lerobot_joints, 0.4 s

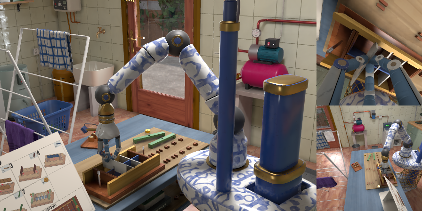R joints -17 33 39 104 -22 51 142, 360 337 111, -4 3 -100, 24 -97 -3, 0, tips 0 -10 146, 6 4 146, -5 4 145. Torso joints 508. Base. Camera -812 1000 785, 75 -58 -33, -62 -78 -2
{"j1.pos": -17.1, "j2.pos": 32.6, "j3.pos": 38.9, "j4.pos": 104.4, "j5.pos": -22.3, "j6.pos": 51.4, "j7.pos": 141.6, "grip.pos": 0, "thumb_x.pos": 0.0, "thumb_y.pos": -10.0, "thumb_z.pos": 145.9, "index_x.pos": 5.7, "index_y.pos": 4.3, "index_z.pos": 145.6, "middle_x.pos": -5.1, "middle_y.pos": 4.1, "middle_z.pos": 145.5, "t1.pos": 507.5, "forward.pos": 0.0, "left.pos": 0.0, "turn_left.pos": 0.0}

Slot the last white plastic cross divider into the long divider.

{"j1.pos": -17.7, "j2.pos": 33.5, "j3.pos": 38.1, "j4.pos": 104.9, "j5.pos": -23.0, "j6.pos": 50.1, "j7.pos": 142.1, "grip.pos": 8, "thumb_x.pos": 0.0, "thumb_y.pos": 7.8, "thumb_z.pos": 135.1, "index_x.pos": -14.9, "index_y.pos": -8.8, "index_z.pos": 129.9, "middle_x.pos": 14.0, "middle_y.pos": -8.3, "middle_z.pos": 130.1, "t1.pos": 507.5, "forward.pos": 0.0, "left.pos": 0.0, "turn_left.pos": 0.0}
